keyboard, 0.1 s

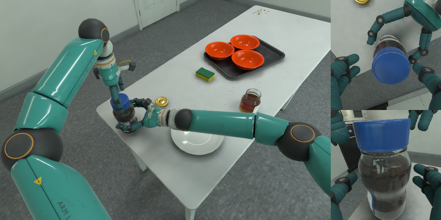R -191 526 427, -92 21 33, 34 0 94, 97, tips 0 -59 145, 12 55 146, -12 55 146. L -200 447 439, -1 100 0, 22 0 -97, 92, tips 0 56 145, 12 -53 147, -12 -53 147. Camera 611, -7 77 64, 100 9 0

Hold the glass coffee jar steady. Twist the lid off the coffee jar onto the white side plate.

R> x7 thumb 0 2 0 index 0 -2 0 middle 0 -2 0 L> x7 thumb 0 -1 0 index 0 2 0 middle 0 2 0
